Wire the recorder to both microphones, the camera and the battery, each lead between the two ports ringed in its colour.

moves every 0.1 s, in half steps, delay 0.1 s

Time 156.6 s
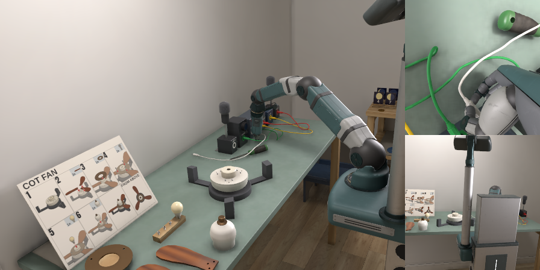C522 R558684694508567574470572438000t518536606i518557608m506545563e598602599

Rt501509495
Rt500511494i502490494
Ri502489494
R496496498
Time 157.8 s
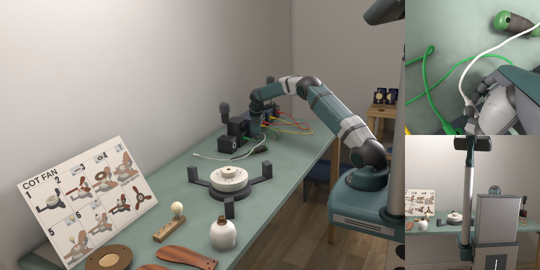C522 R557683693507567574471572438000t519535607i519556608m506545563e598602599

hold
R494496502t500513492i502489493m500499501
R490496503500498500500t501521486i503482487m500499502
R486496505t502525482i504478483m500500501
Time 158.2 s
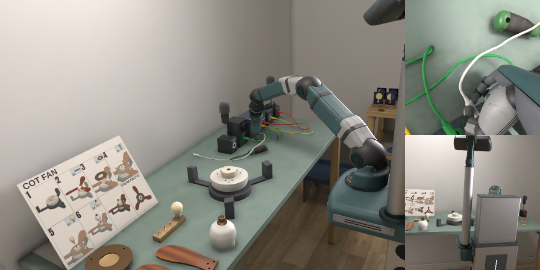C522 R556683694507567574471572438000t520535607i520556608m506545563e598602599

R485494506
R486494505t501525482m500500499
Ri505477482m500500499
hold
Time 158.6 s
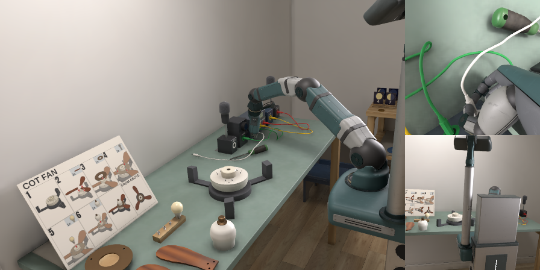C522 R555682694507567574471572437000t521537606i519557608m506545564e597604599

hold
hold
hold
hold
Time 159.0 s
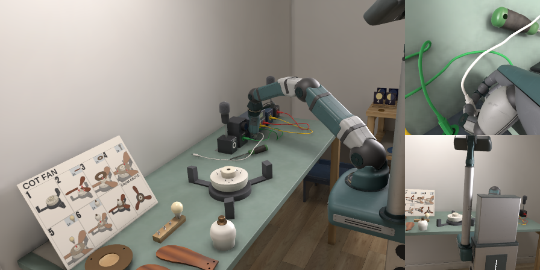C522 R555682694507567574471572437000t521537606i519557608m506545563e597604599

R492498503
R492500506
R490500507
R486498508501498502500
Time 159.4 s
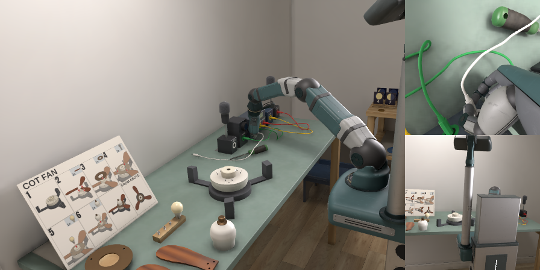C522 R554682694507567574471572437000t522537606i519557608m506545563e597604600

R483498510
R484496512
R484496512
R485494514
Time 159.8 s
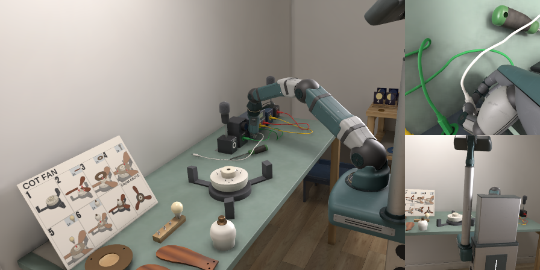C522 R554682695507567574472572437000t523538605i519557608m506545563e596605600

R488496511
hold
hold
R494498502
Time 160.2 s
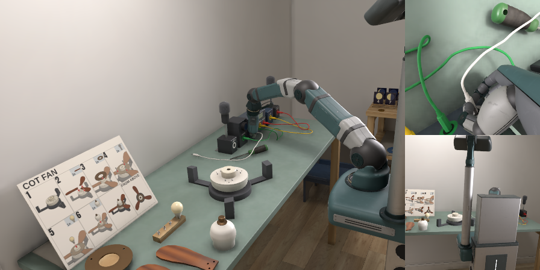C522 R553682696506567574472572437000t523538605i519557608m506545563e596606601

R500500497
R502500496
R502500496500502500500
R503500498
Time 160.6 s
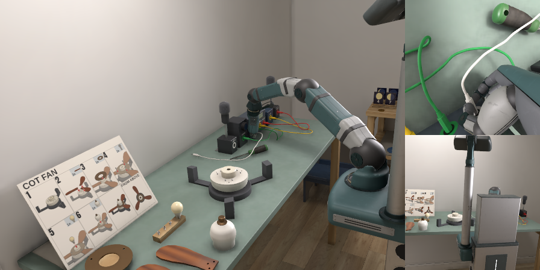C522 R554682695506567574472573437000t522538606i518557608m506545563e596605600

hold
hold
R497500500t500521485i505478484
R496500501t500516490i504483489
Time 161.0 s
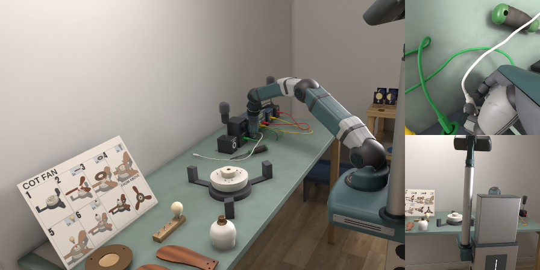C522 R554682695507567574472573437000t522538606i518557608m506545563e597605600

Rt499506497i501494497
R499498498t500499500i500501500
R500492490t500497500i500503500
R500484480500498500500t500499500i500501500
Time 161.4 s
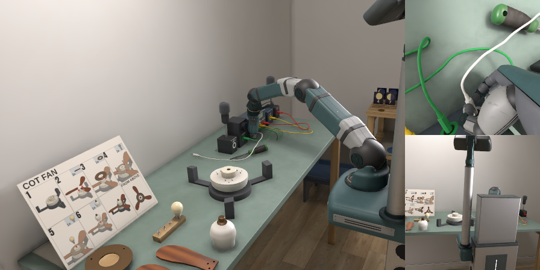C522 R554682695507567574471573437000t522536606i518558609m506545563e597605600

R507472467t500498499i500502499
R520460460t498490500i499510499m500499504
R539448463500502500500t497490500m500500506
R550442470500506500500t496492501i499507500m500500506
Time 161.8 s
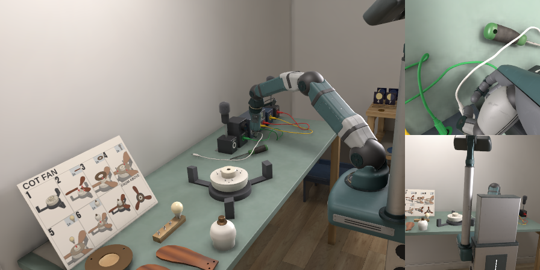C522 R556675688506566574472573437008t521531606i518564608m506544565e599597594

R544452482m500500506
R528468494499504498500m500499505
R514486499m500499504
Rt499500500
